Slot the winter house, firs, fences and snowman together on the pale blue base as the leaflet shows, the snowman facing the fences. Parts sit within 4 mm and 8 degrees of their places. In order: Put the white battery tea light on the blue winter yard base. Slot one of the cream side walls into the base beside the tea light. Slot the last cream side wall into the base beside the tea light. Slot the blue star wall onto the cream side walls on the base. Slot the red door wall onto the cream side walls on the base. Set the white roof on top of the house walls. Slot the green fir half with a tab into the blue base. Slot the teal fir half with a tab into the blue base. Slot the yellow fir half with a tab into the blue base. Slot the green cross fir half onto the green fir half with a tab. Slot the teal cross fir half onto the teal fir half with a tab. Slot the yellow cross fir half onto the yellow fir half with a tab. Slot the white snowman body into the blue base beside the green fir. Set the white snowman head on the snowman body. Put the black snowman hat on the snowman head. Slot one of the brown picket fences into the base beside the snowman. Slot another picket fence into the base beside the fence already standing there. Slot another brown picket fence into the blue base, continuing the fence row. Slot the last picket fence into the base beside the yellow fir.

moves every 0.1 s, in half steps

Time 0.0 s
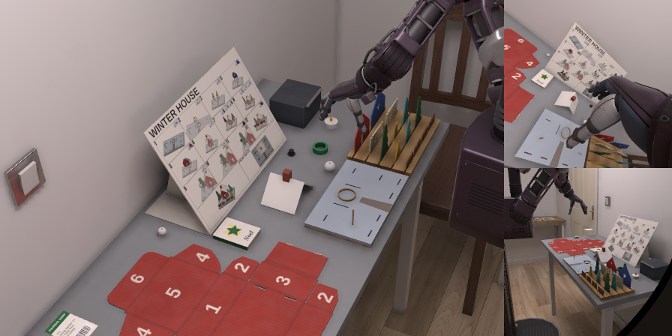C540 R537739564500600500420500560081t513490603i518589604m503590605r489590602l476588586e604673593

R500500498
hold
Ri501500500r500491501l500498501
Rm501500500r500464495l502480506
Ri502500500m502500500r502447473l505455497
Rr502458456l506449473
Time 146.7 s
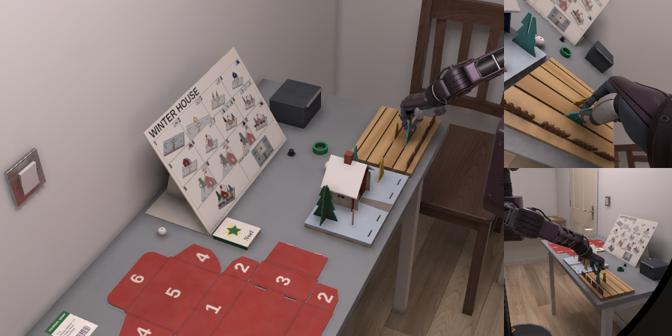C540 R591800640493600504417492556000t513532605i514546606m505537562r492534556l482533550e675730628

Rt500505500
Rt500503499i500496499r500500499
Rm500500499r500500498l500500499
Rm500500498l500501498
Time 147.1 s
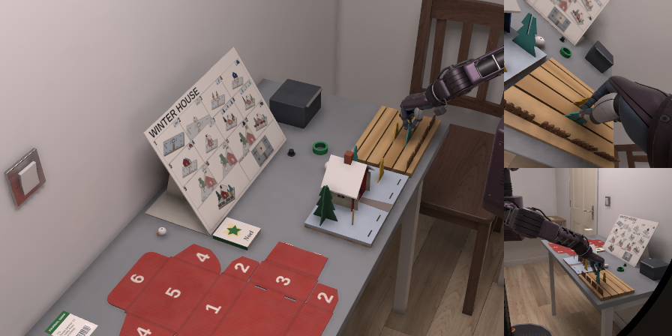C540 R591800640493600504417492556000t512532605i514545606m505537561r492534554l482533549e675730628

Rr500500498
R500496498
R500492498
R500486498
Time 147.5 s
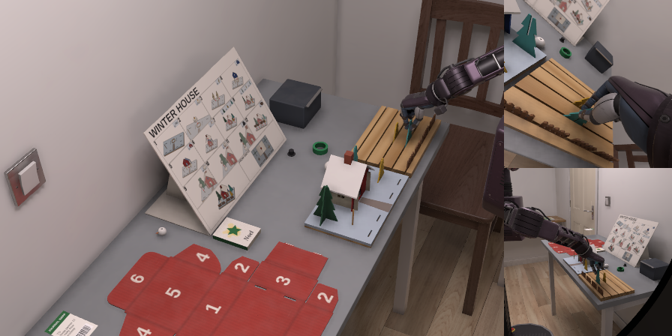C540 R591799640493600504417492556000t512532605i514544606m505537560r492534553l482534548e675729628

R498476498
R498472498
R500474498
R500482498
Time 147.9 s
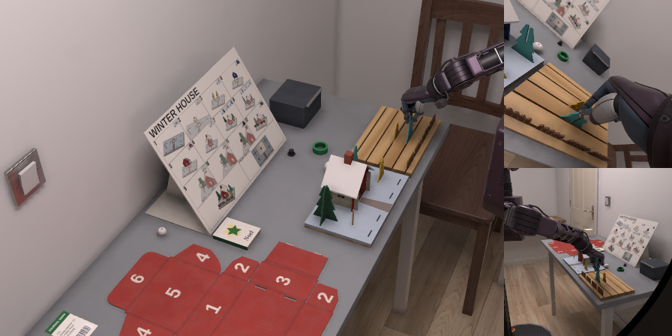C540 R591794640493600504418492556000t512532605i514544606m505537560r492534553l482534548e676727627

hold
R498498498
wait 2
R498492498500498500500
R496482497500496500500
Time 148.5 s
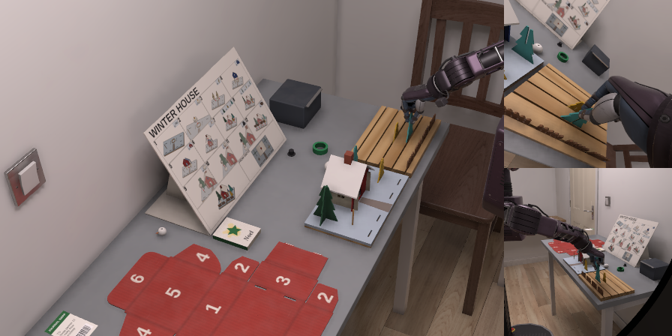C540 R591793640493600504417492556000t512532605i514544606m505537560r492534553l482534548e677727627

R495470495500490500500
R491462490500482500500
R488462488500474500500
R484464487500468500500
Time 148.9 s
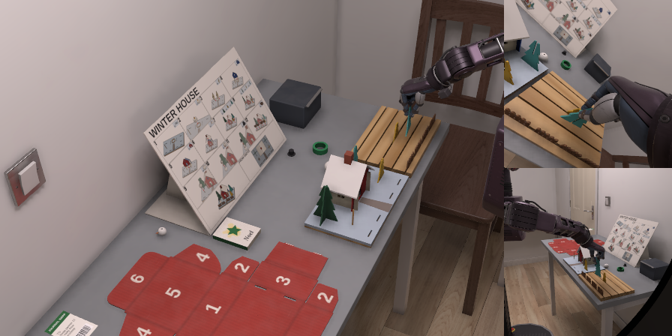C540 R590786639493600503411492546000t512532605i514544606m505537560r492534553l482534548e678724626

R478468484500464500500
R475470480500462500500
R473474477500460500500
R471476477500460502500
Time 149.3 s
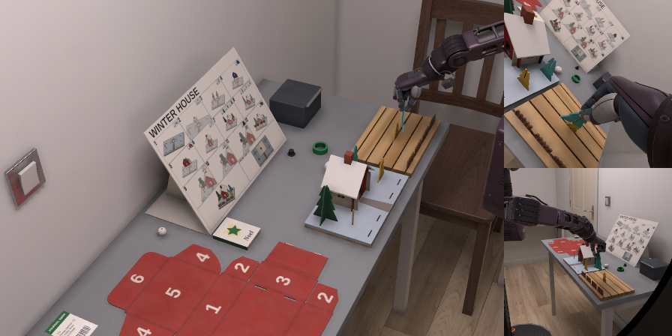C540 R585780635492600501403492521000t512532605i514544606m505537560r492534553l482534548e675720627

R469478477500460502500
R469478477500460500500
R470482475500462500500
R468484474500462500500
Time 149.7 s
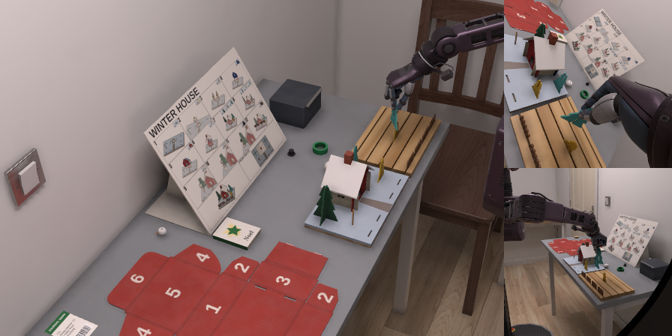C540 R579776631492600498401492494000t512532605i514544606m505537560r492534553l482534548e669719628

R468486474500460500500
R466488472500460500500
R468488472500460502500
R468488472500460502500
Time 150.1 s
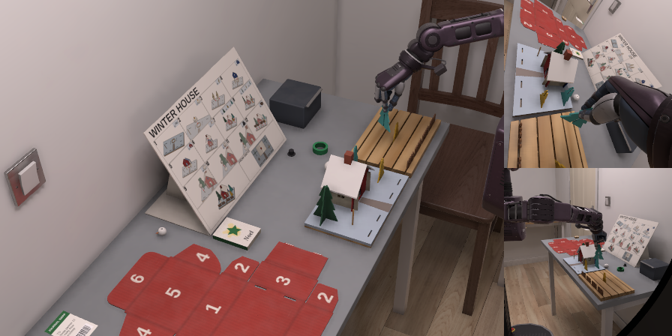C540 R572774626492600496406492467000t512532605i514544606m505537560r492534553l482534548e661721630

R468490472500460500500
R466490472500462500500
R466490474500462500500
R466490472500460502500t501504498i500498499m500500499e439504498
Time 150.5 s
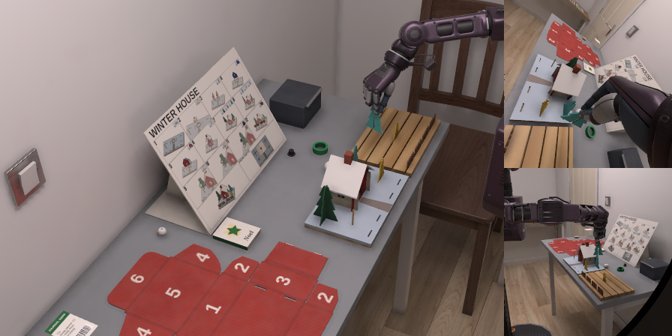C540 R566772621494600494419491442000t512532605i514544606m505537560r492534553l482534548e651723630

R466492472500462502500
R464492472500464500500
R462496470500468500500
R461500467500474500500
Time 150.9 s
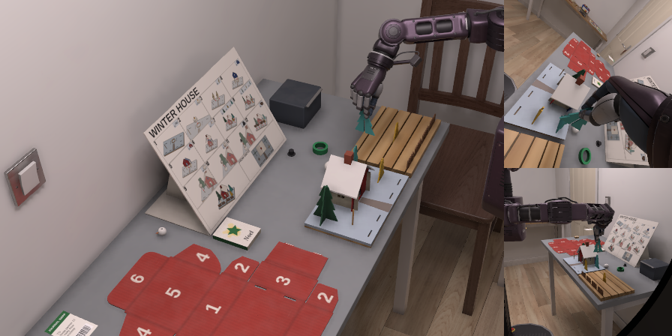C540 R558770615495600492436490423000t513533604i514545606m505537559r492534553l482534548e638724629

R470512473502484500500
R481522483
R491526492
R499522496
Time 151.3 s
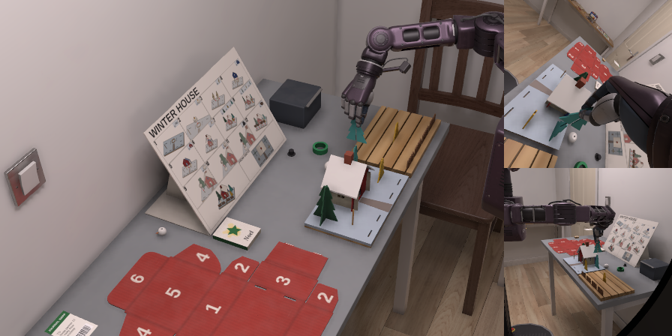C540 R554774612496600492442491419000t513533604i514545606m505537559r492534553l482534548e632727628

R501512496
hold
hold
hold
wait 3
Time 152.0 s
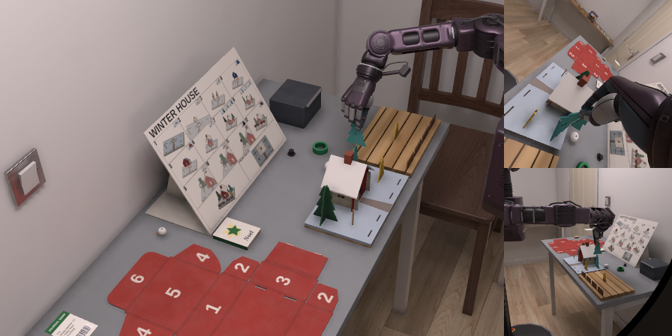C540 R554776612495600492442491419000t513533604i514545606m505537559r492534553l482534548e632728628

R500498498495498503500
R502498500491496507500
R504500501489494508500
R504500501490494509500e508512503
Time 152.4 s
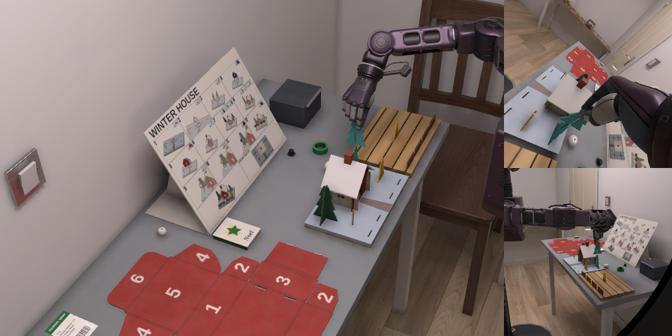C540 R554776612491599486445484418000t513533604i514545606m505537559r492534553l482534548e633730628

Rt500503500i500496499
R500500498
R498502498
R498502498
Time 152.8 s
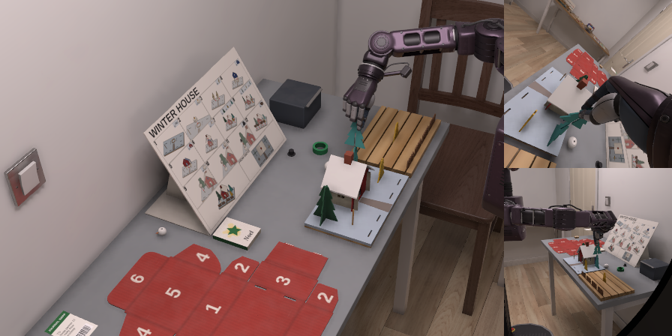C540 R554776612490598485446482418000t513532605i514545606m505537559r492534553l482534548e633731628

R500504498
R500504498500500502500
R500504498
R501506496
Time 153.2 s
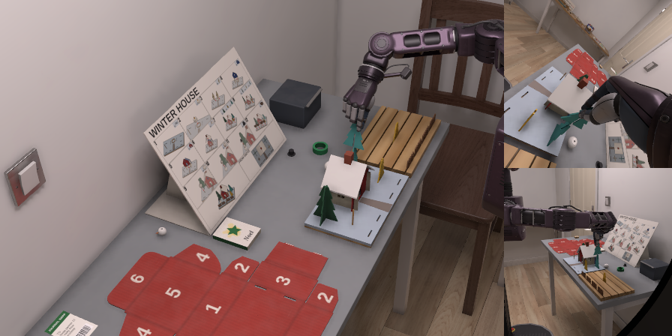C540 R554777612489598484446481418000t513532605i514545606m505537559r492534553l482534548e633732628

R501510496
R500516498
R500522498
R500532498
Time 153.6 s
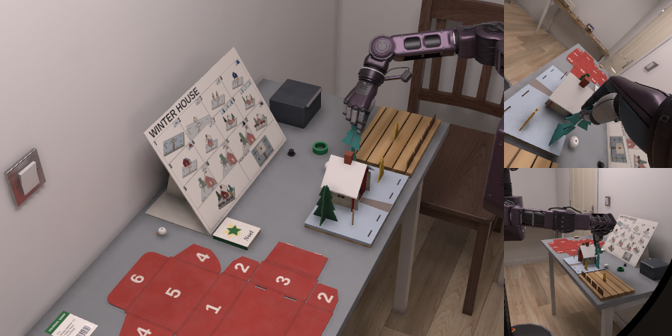C540 R554779612488598484446480418000t512532605i514545606m505537556r492534553l482534548e633733628

R498540498500500498500
R498544500
R494528499t500504499i501496499
R498512498
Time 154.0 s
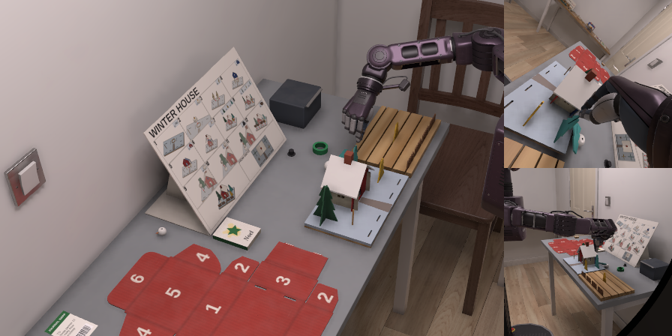C540 R554786612490598484446481418000t513534605i514543606m505537559r492534553l482534548e633737628

R501506496
R501504496t500504499
R500504498i500496499
R500506498
